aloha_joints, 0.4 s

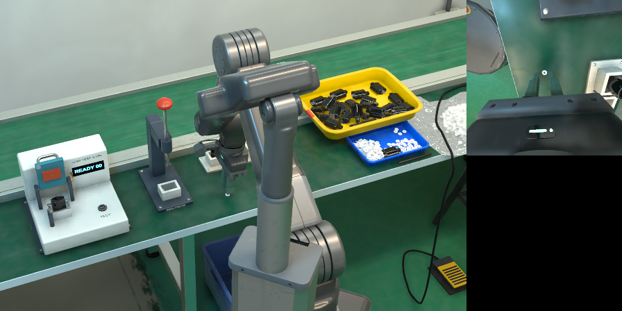R joints -44 60 80 6 40 -96, 479 339 32, -4 5 -100, 71 71 1, 20. Torso joints 478. Camera -978 -248 1430, 72 28 -63, 37 -93 1
[-0.771, 1.042, 1.402, 0.106, 0.694, -1.668, 0.18, 0.478]

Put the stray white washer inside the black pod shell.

[-0.773, 1.046, 1.402, 0.106, 0.690, -1.667, 0.18, 0.478]
